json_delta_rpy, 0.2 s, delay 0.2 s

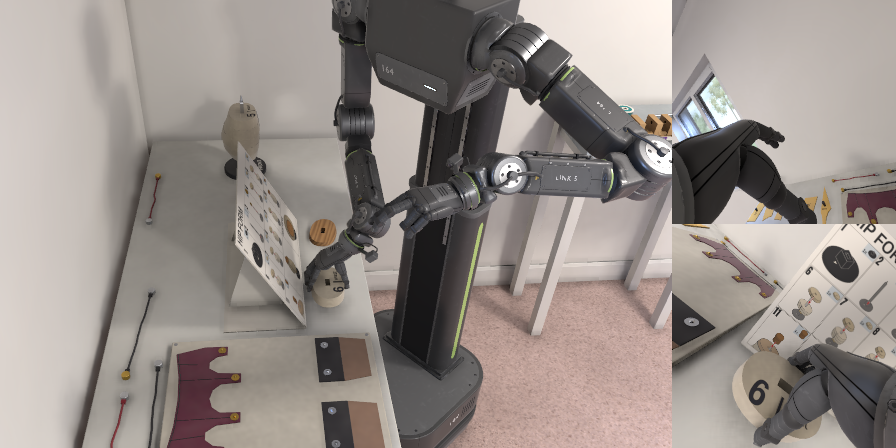R 328 -20 51, 4 6 -100, 77 -64 -1, 77, tips 13 -5 105, 18 86 105, 3 83 106, -10 82 102, -24 81 90. L 471 262 462, 50 -35 -79, -81 14 -57, 81, tips 13 10 103, 20 -89 104, 5 -89 105, -8 -33 56, -18 -33 50. Base. Camera 1168 784 1124, -58 -54 -60, -70 71 4

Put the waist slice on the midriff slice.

{"right": {"position": {"x": -16.2, "y": -39.2, "z": 22.0}, "rotation": {"roll": 0.5, "pitch": 0.0, "yaw": 0.5}, "grip": 0.77}, "left": {"position": {"x": -0.3, "y": 0.0, "z": 0.1}}}
